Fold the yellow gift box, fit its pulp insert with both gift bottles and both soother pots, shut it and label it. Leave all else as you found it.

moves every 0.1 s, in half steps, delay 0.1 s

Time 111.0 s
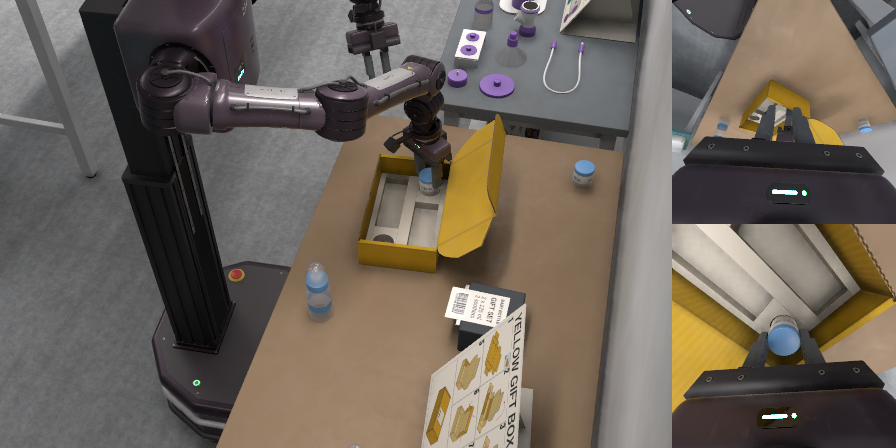C548 R531851595505600498441504581044e485751543 L506818640514588454594502533024e447741726

R498514499
R498518499
R497514497
hold
hold
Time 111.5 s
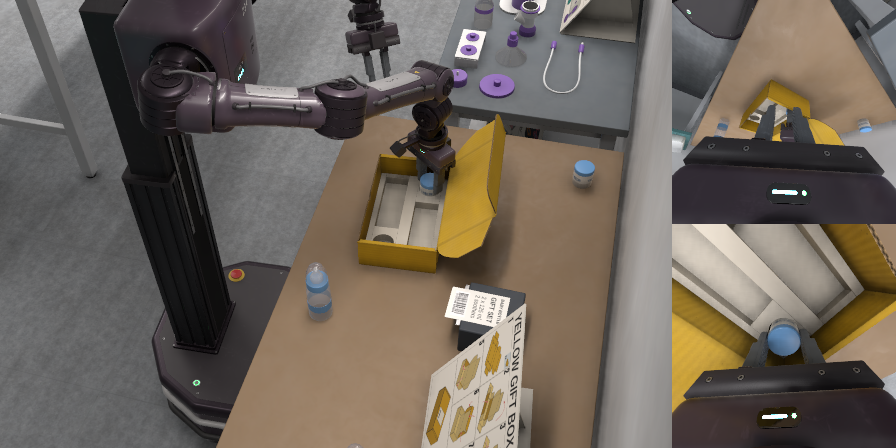C548 R531855595500600499441501581044e484755547 L506818640514588454594502533024e447741726

hold
hold
R497498497
R497498495
hold
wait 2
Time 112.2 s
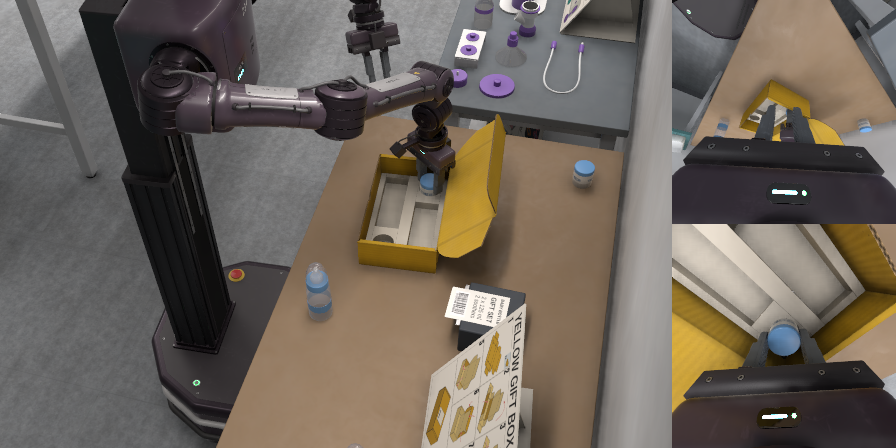C548 R531854595500600499441501581044e484754547 L506818640514588454594502533024e447741726

R496498499502500501510
R496498499502500501508
hold
hold
hold
hold
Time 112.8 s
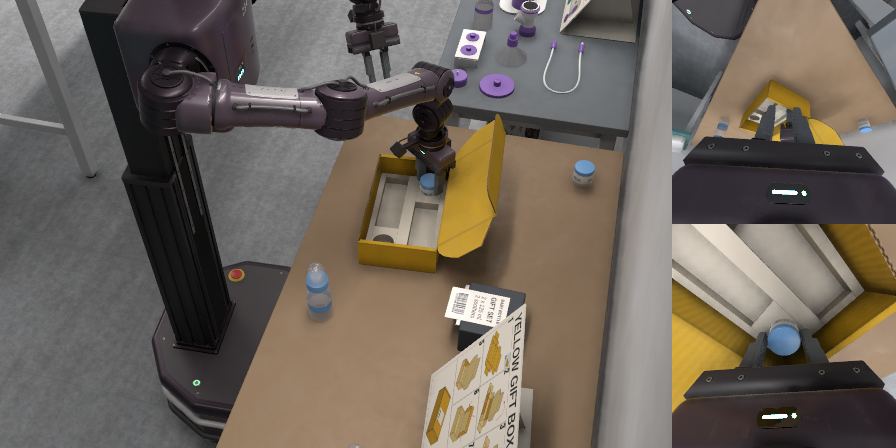C548 R531854595500600500441500581053e484755547 L506818640514588454594502533024e447741726

hold
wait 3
R498452499
R498406496498500499500e507444480
R503392481495492496500e507418480
R508406464491480495503e503416484
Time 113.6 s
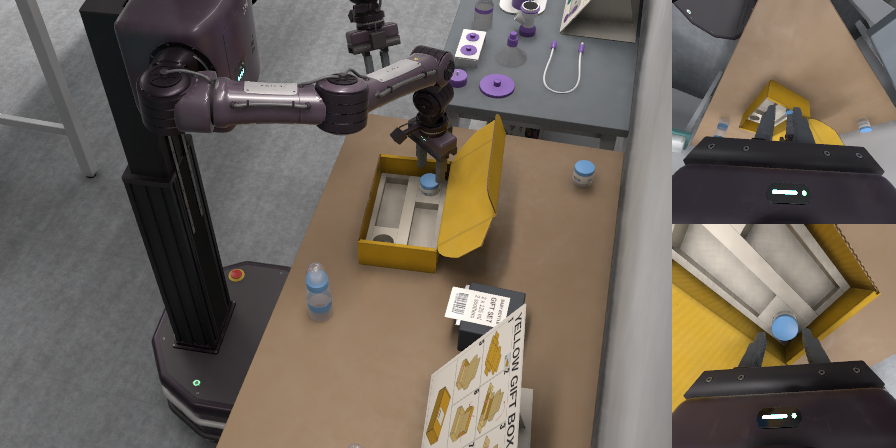C548 R532842594501600499440501580052e485748544 L506818640514588454594502533024e447741726

R517432441484468491500e498426485
R523456422479458487500
R524468415478452486500
R521472412476452487500
R511472417476452487500
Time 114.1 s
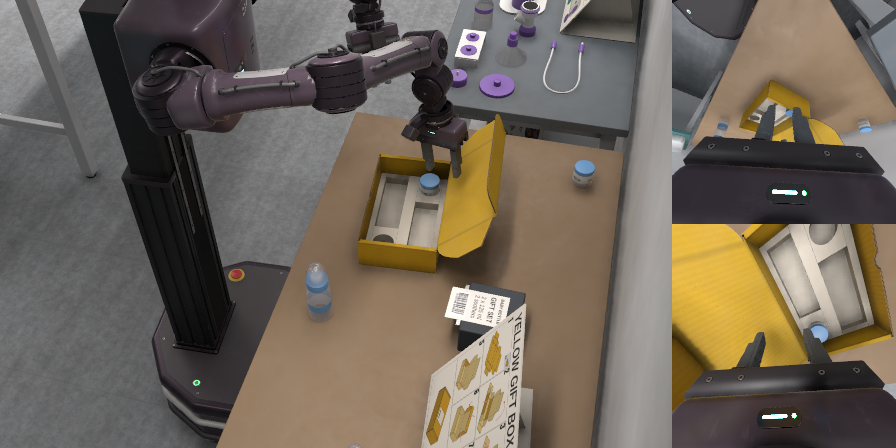C548 R538827576514598485417520552055e485730535 L506818640514588454594502533024e447741726

R498476421478452486504
R483480422476452485500
R472484425476452485500e474456448
R458488429478452486500e470456450
R446492431478452486503e464474432
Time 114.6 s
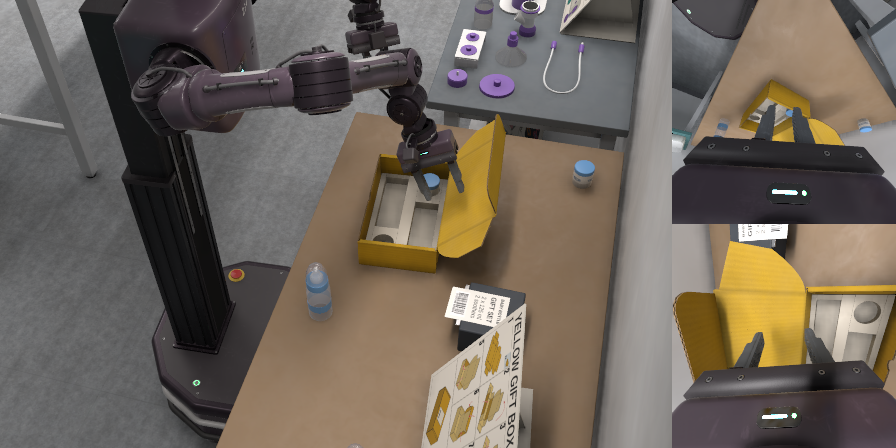C548 R535821555537590476408539503059e479718521 L506818640514588454594502533024e446741726

R436494433478452486500e460506409
R430496434478452486500e451526396
R429498435478452486500e433544383
R431496439478454486503e413550381
R443496450481462489500
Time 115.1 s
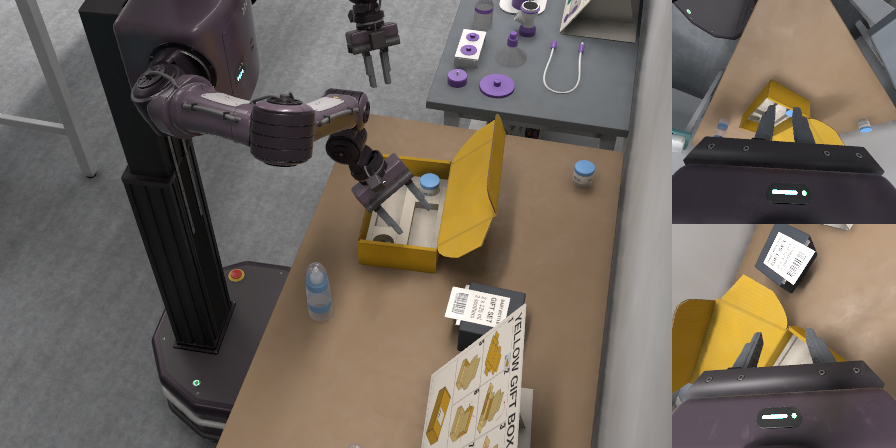C548 R517820537559578480424546454065e465719495 L506818640514588454594502533024e447741726

R455496460484470491500e416500438
R460498467487472494500
R463498473490474494500e382528434
R467498477491478492500e358568434
R469498475491480492503e349584451
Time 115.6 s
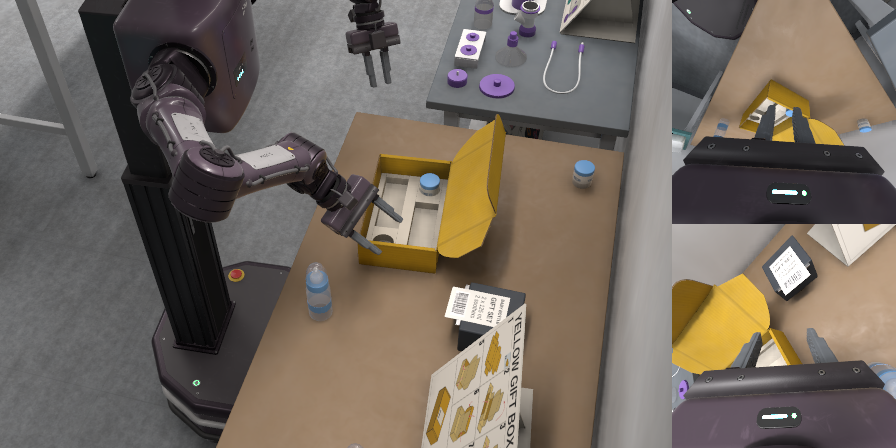C548 R505820527569571488444543430065e437725474 L506818641514587454594502533024e447741726

R470498474491480495500e349580475
R471496475491480495500e361566495
R471496475490480494500e368552512
R464496471488474489500e356544531
R454496462485468490500e352522548
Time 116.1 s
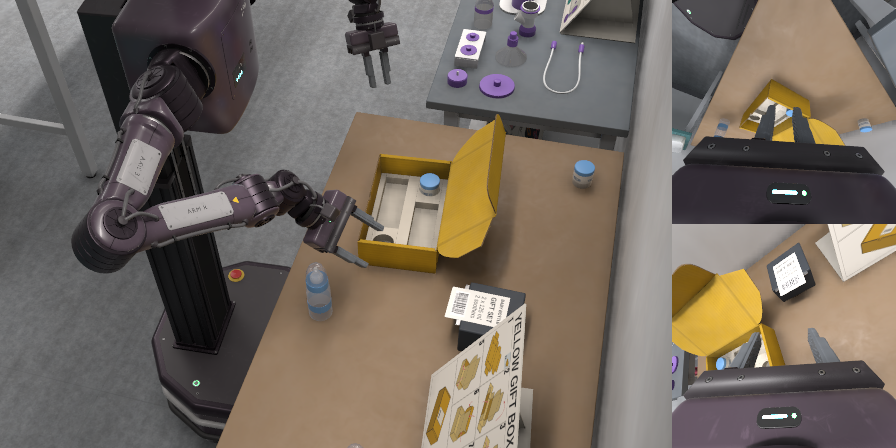C548 R497819520575566496460539417068e398744468 L506818640514588454594502533024e447741726

R445496454481464489500e366494559
R436498449479458487500e385464562
R428498442478454486504e413438560
R425498443478450486500
R424500447478450486505
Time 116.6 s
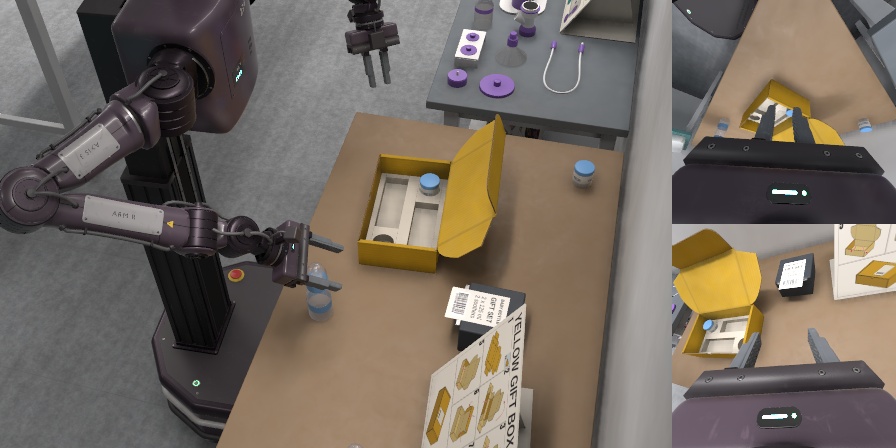C548 R480818506580558514499524403068e363740484 L506817640514588454594502533024e447741726

R420508454478452486500
R417522470479454484506
R422544498482460487500e504486498
R432562526487470491500e512500486
R456570547491482495500e522516474
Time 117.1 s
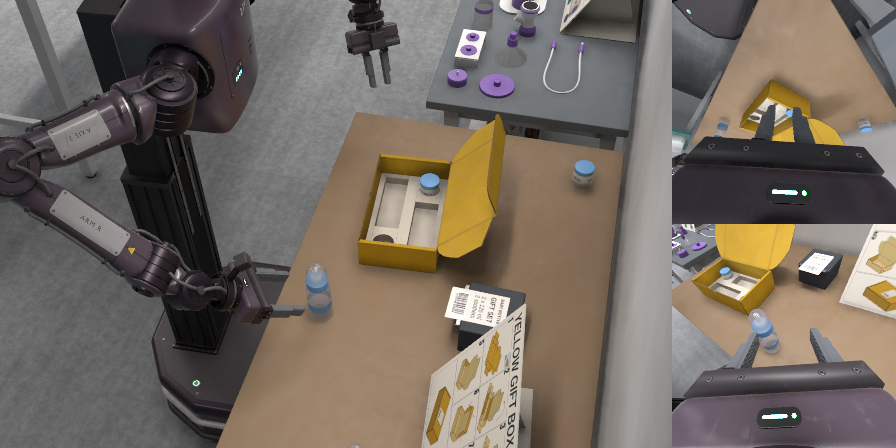C548 R459826499576553536541503409074e357729491 L506818640514588454594502533024e447741726

R485568553497490497500e537530461
R519556546498496499500e556534448
R536540532e567530447
R525520517
hold
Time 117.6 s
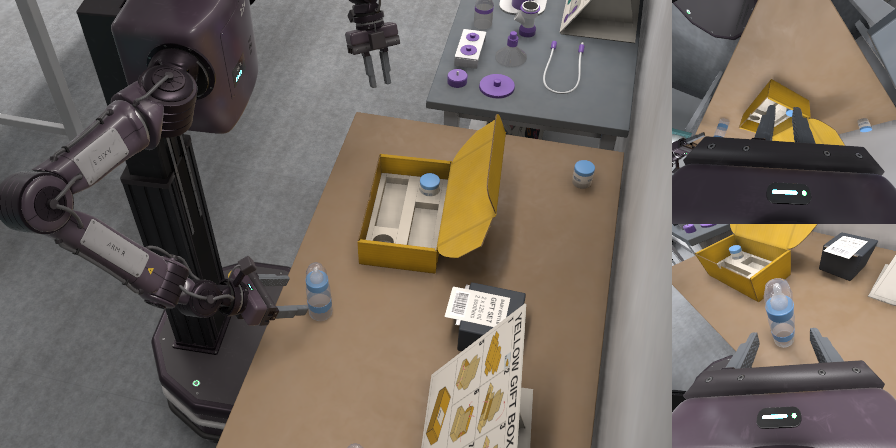C548 R460841510575553540547499412074e369736480 L506818640514588454594502533024e447741726

R496498502500500500500
hold
R503502503
R515512510e534508479
R525520517e557514468
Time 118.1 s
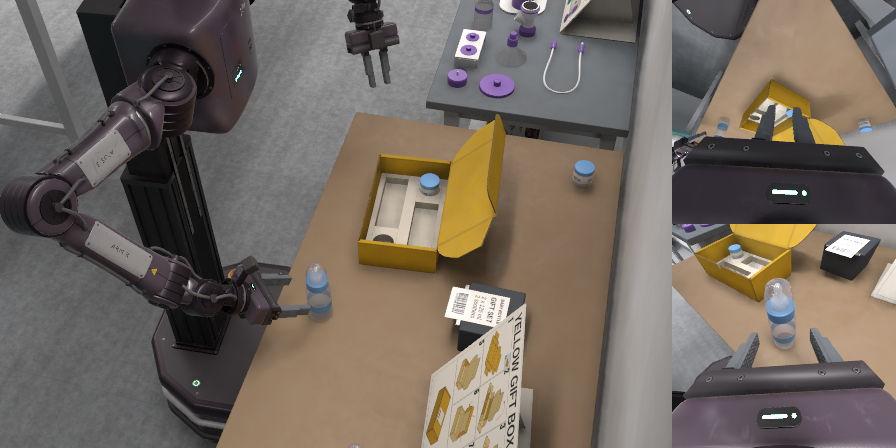C548 R461841511575553540547499412074e371737478 L506817640514588454594502533024e447741726

R528522519e563518467
R528520519e562520472
R525520520500500500500e564522476
R523520520
R514510512
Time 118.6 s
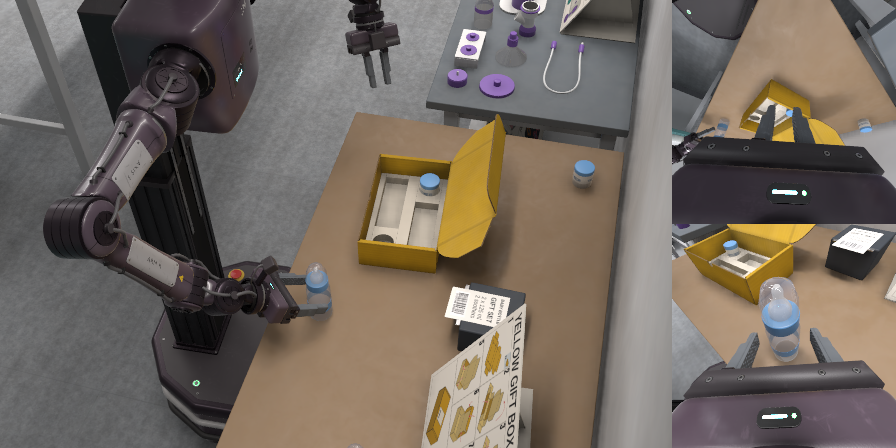C548 R469848516575553540548500412074e388742471 L506818640514588454594502533024e447741726

hold
hold
R497498500500500500470
hold
hold
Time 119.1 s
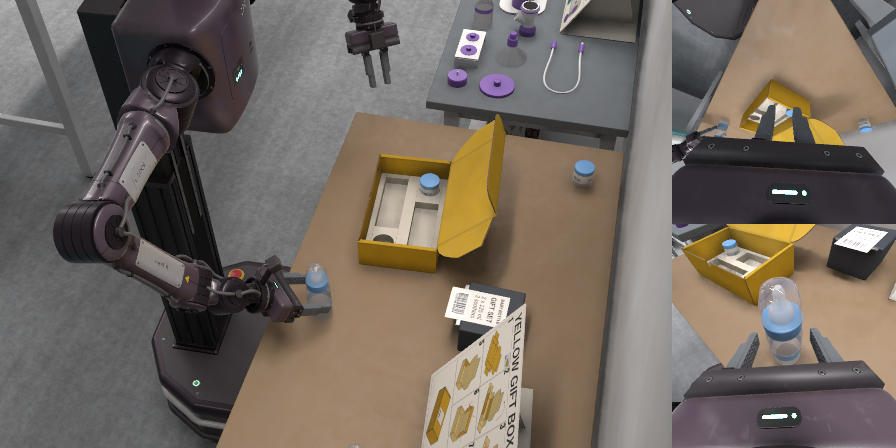C548 R470849517575553540547500412074e391744470 L506818640514588454594502533024e447741726

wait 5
R499498502500500500494
hold
hold
hold
R497500500
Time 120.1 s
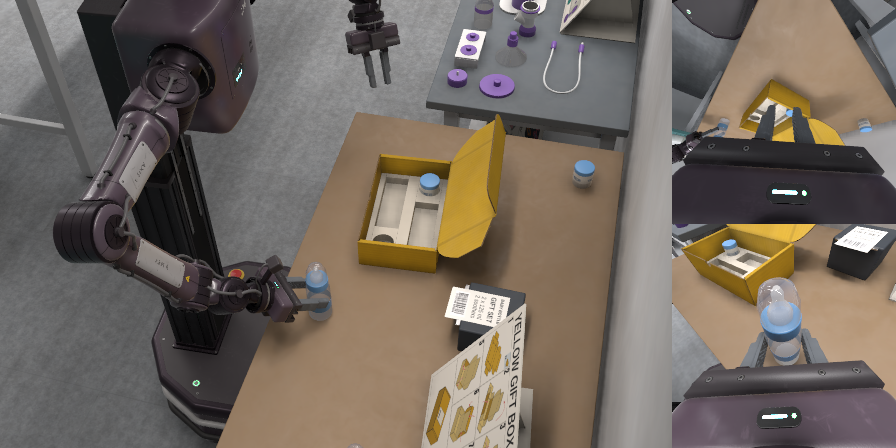C548 R471849517575553540547500412048e391743470 L506818640514588454594502533024e447741726

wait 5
R499500502
hold
hold
R500454503e457472513 Le503502500
R503410505503504503500e424442526 Le503504500
R512400516511514512500e427442532
R526414528517524520500
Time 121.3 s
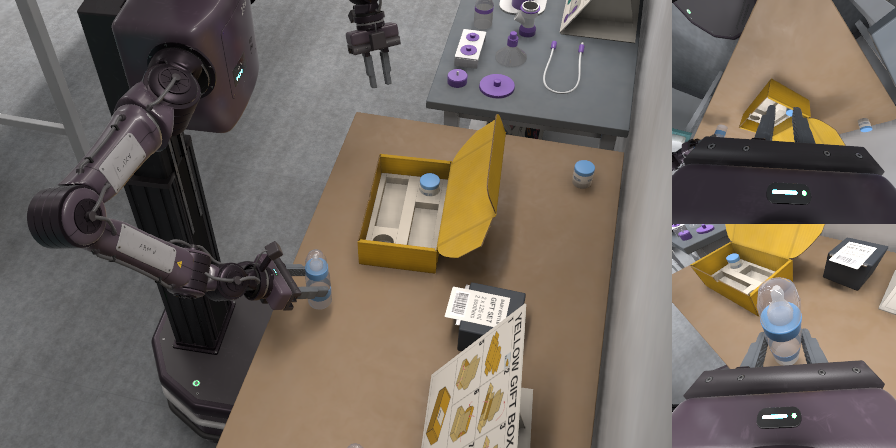C548 R471837517575554539545503411048e382737472 L506817640514588454594502533024e447741726

R538436533522530527500
R542456534525534530500
R543474535525536532500
R539484537525536532500
R538488539526536531500
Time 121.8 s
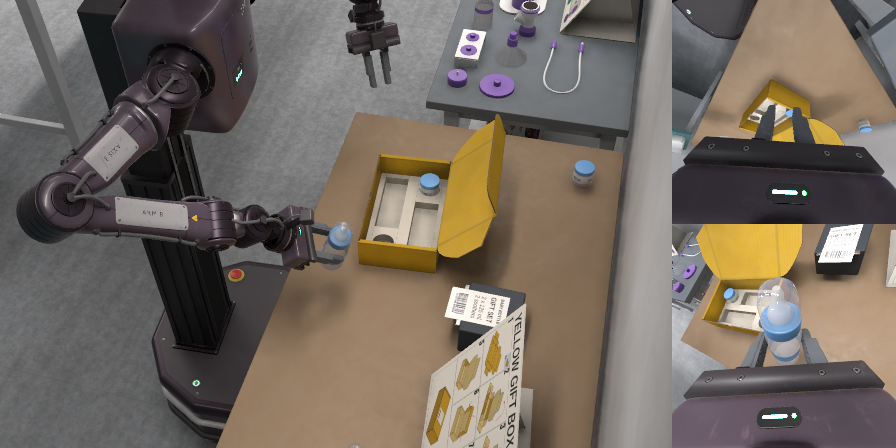C548 R482823527568567530511531406048e379735474 L506818640514588454594502533024e447742726

R538492539526538531500
R538494539525538532500
R538496539525536532500
R538500539526536534500
R540502540526538534500
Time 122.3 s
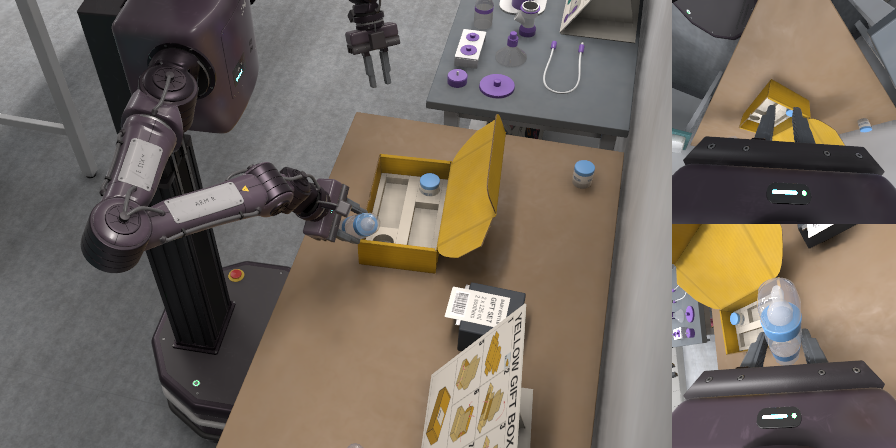C548 R493822538556579526468549419048e401744468 L506818640514588454594502533024e447742726

R538500541525538532500
R535500542525538532500
R535502542526538534500e598506522
R535504542526538534500e588502524
R537506540525536532500
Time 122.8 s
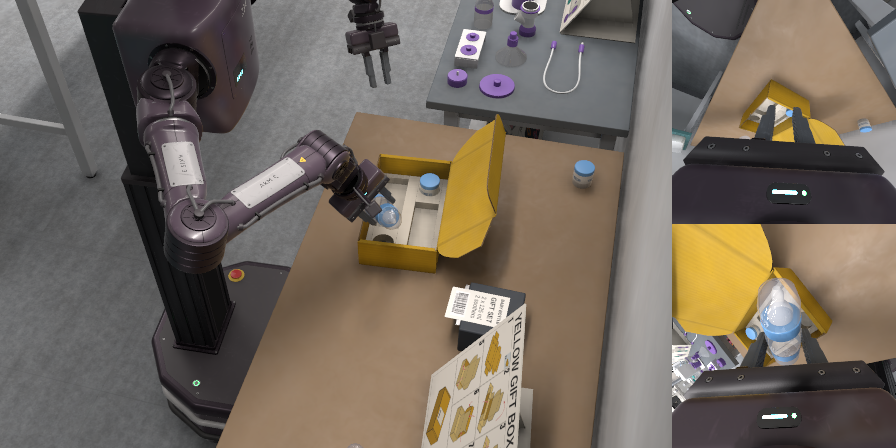C548 R504823549539587530428549451048e430748470 L506818640514588454594502533024e446742726

R537508540526536531500
R537512543526538531500
R537516543525538532500
R538522541525536532500
R538532541526536531500
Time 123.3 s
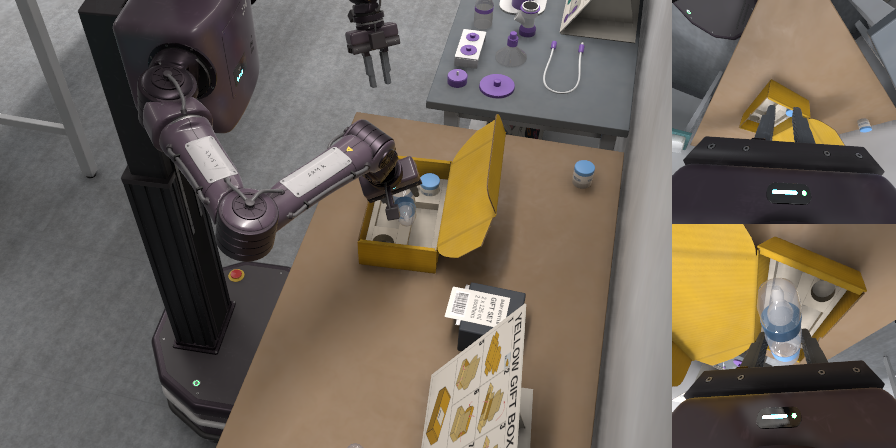C548 R516827561523589540405529491048e448752478 L506818640514588454594502533024e446742726

R538540541525536530500
R535540539523534528500
R520526523514522517500
R505508507
R497496500501500498500
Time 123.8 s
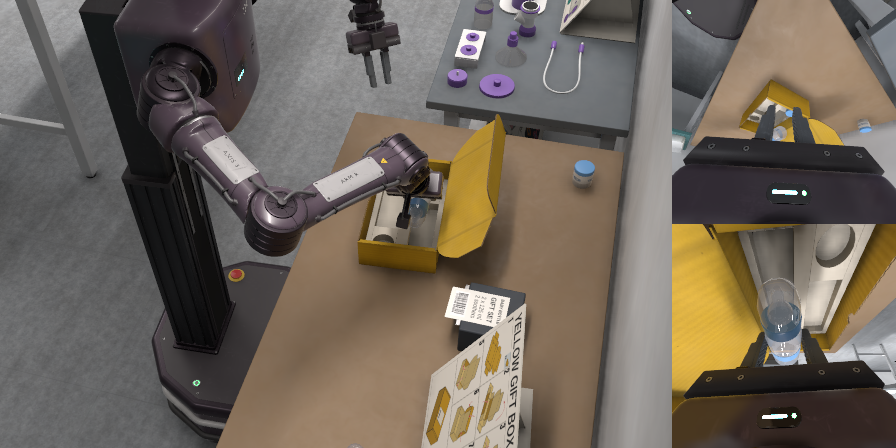C548 R524836570515585551402505521048e458761487 L506818640514588454594502533024e446742726

hold
R498504496
R502536494
R502568491501498498500
R501574493e505524515
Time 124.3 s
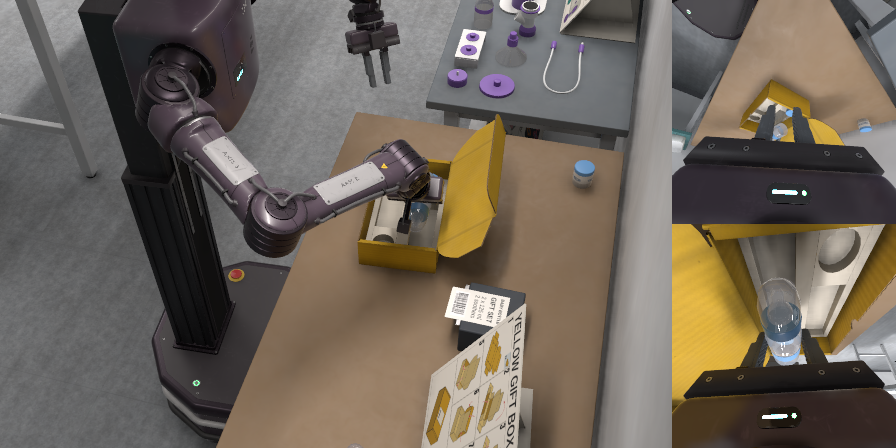C548 R524841570515585551402505520048e458762488 L506818640514588454594502533024e446742726

R501562496
R500544497
R497530497
R498514499
hold
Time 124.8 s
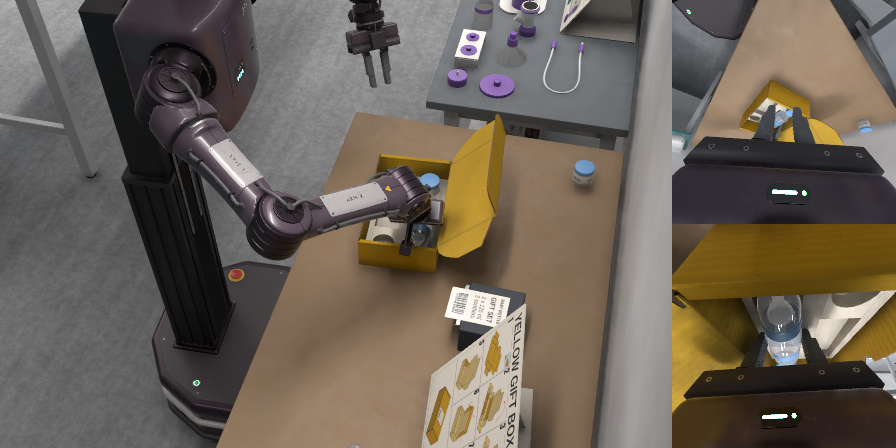C548 R525855569515584552402506520048e459768491 L506818640514588454594502533024e446742726

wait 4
R497496497
hold
hold
R498498499
hold
R498498499500500500510
R497498500500500500505
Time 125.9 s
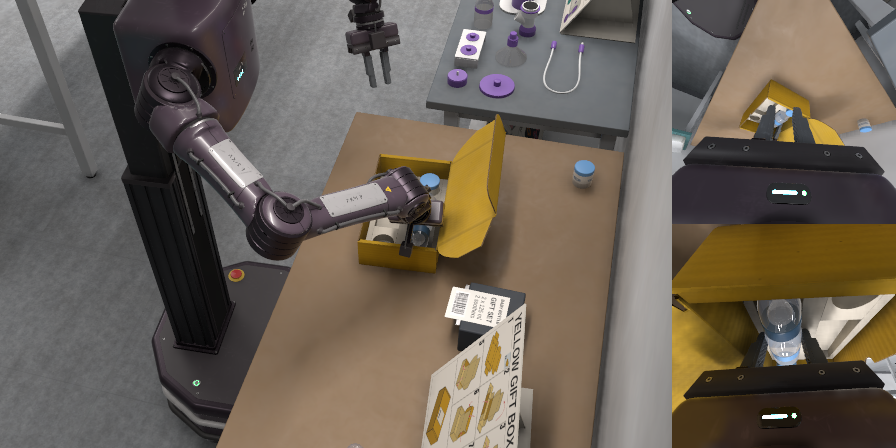C548 R525855568515584552402506520048e458768491 L506818640514588454594502533024e446742726

hold
hold
hold
hold
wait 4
R497454497
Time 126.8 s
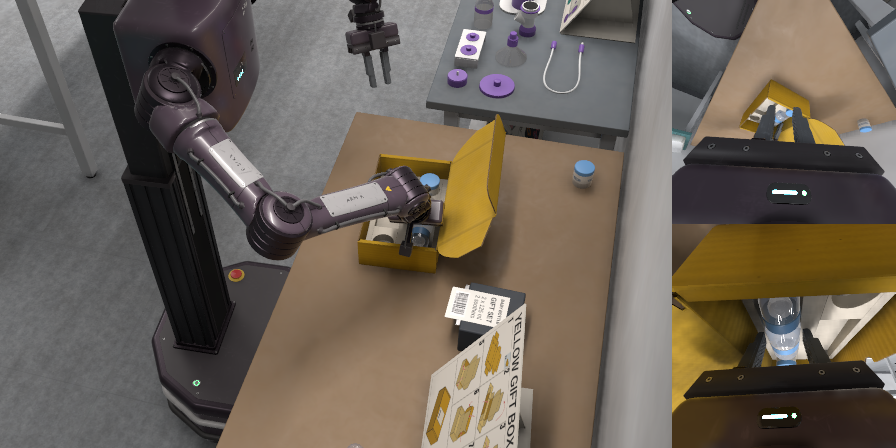C548 R525855569515584552402506520053e459768491 L506818640514588454594502533024e446742726

R497410495
R493402481494498500500
R483418461486496501503
R474452429476494500500e490450475
R467488402467492498505
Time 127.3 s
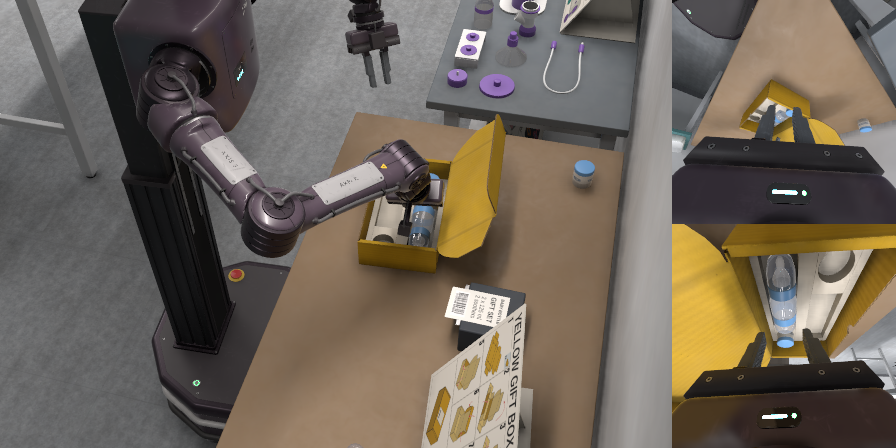C548 R524836564515587548402507518053e457759486 L506818640514587454594502533024e446742726

R463504390464492498500
R461506389463492500507
R460506391460492500500
R462504392462492498500
R462504392462490498500e475480483
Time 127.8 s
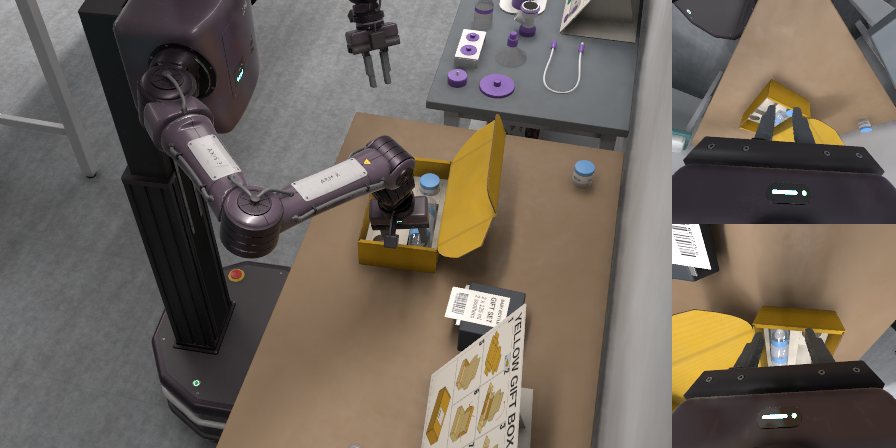C548 R514835536513598517401512508060e449750478 L506818640514588454594502533024e446742726

R463504390462490498504e475482486
R463504390463492500500e473482485
R462502392463492500500e474490488 Le506498500
R462500392462492498500e470496489
R463500393462492498503
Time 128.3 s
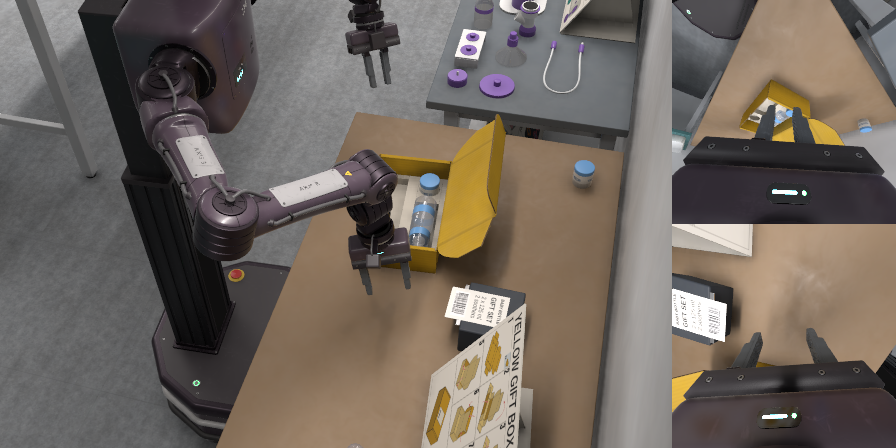C548 R504836506514598483401514494064e440746473 L506818640514588454594502533024e446742726

R464500392462492498500
R463498393462492498500
R460498394462492498500
R463498393462492498504
R465498395462492498500
